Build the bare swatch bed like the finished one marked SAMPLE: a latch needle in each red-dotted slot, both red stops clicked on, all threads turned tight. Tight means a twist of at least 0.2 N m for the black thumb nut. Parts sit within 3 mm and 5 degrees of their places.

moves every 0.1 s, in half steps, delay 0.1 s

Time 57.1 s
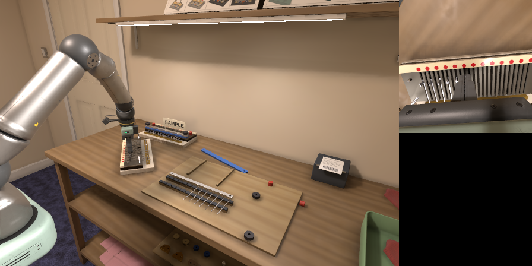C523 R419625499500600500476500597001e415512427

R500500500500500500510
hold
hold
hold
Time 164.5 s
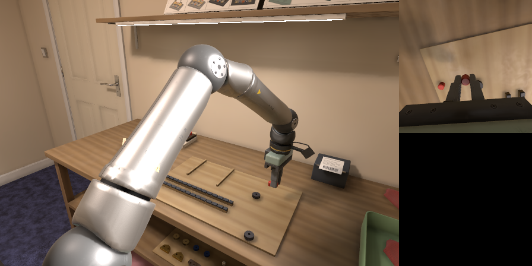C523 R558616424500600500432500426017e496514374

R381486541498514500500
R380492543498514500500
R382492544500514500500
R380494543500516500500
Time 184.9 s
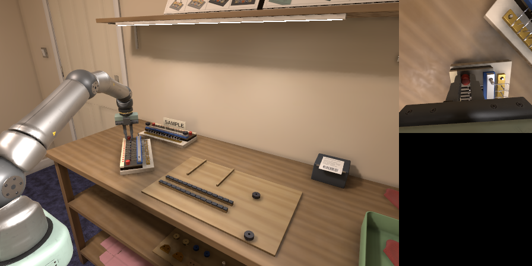C523 R408625535500600501597500524017e402539449

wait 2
R500514500
R500506500
R500500500
R500496500
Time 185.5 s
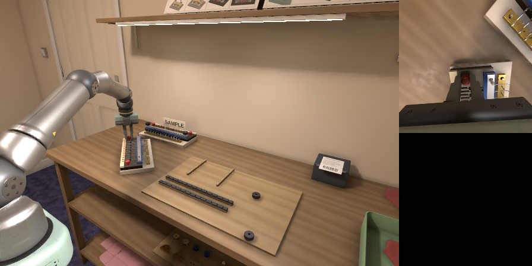C523 R408625535500600500597500524017e402539449

R500494500
hold
hold
R500500500
hold
hold
hold
R500500500500500500510
R500500500500500500508
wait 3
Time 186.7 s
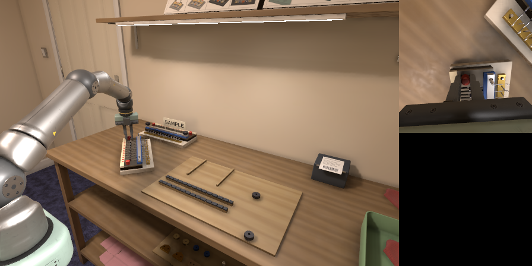C523 R408625535500600500597500524023e402539449

hold
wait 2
R500482498
R503462496
R513442486500498500500
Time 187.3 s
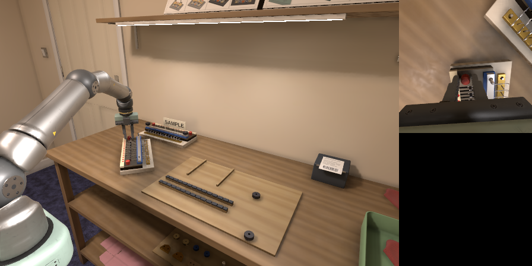C523 R408622535500600500597500524025e402536448

R526436468500496500521
R546444439500490500500
R564462416500486500500
R576482406500484502500
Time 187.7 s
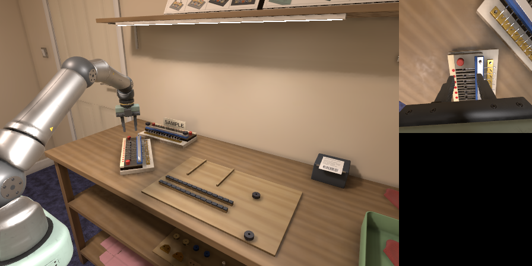C523 R416610525500600501596499529046e407521437

R579496402498484502500
R577504402498484500500
R576506404498484500500
R577506402500484500500
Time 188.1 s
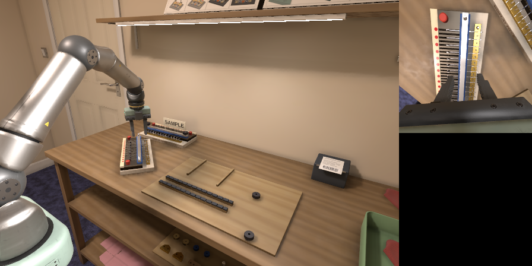C523 R433609504500600500591500541046e416509423

R579508402500484500500
R577506402498484500500
R576508404498484500500
R577508402500484500500
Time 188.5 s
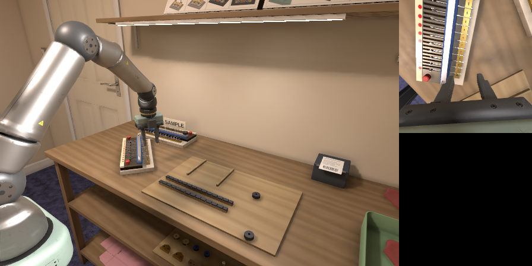C523 R450611483500600500585500552046e423503410

R577506402500484500500
R577506402498484500500
R579506402498484500500
R579508402500484500500
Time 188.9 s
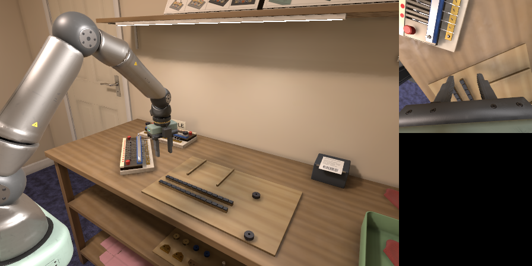C523 R467612461500600500578500562046e429500398

R577508402500484500500
R577506402500484500500
R579506402500484500500
R579508402500484500500
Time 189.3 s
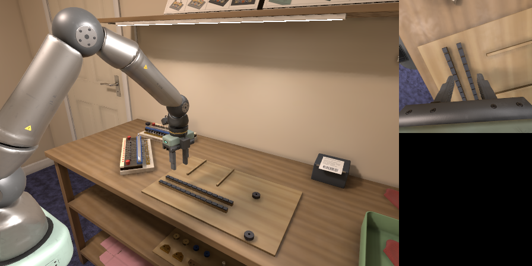C523 R485614440500600500570500571046e436500387

R576508404498484500500
R576508404498484500500
R577506402500484500500
R577506402500484500500
